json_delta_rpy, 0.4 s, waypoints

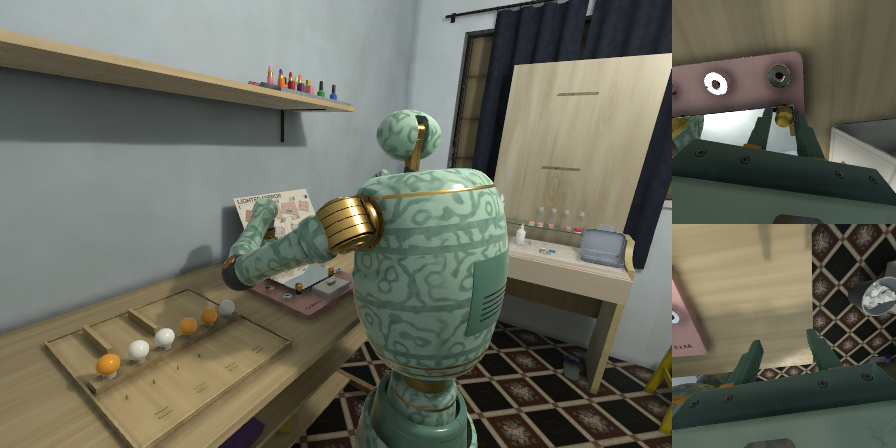R 457 -305 144, 0 -1 -100, 34 -94 1, 62. L 544 179 55, 1 0 -100, 99 -13 1, 31. Base. Camera -356 683 500, 71 -65 -26, -67 -74 5

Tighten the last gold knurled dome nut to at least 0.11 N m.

{"left": {"position": {"x": -0.1, "y": -0.2, "z": -0.2}, "rotation": {"roll": -0.6, "pitch": -0.2, "yaw": 40.8}, "grip": 0.33}}
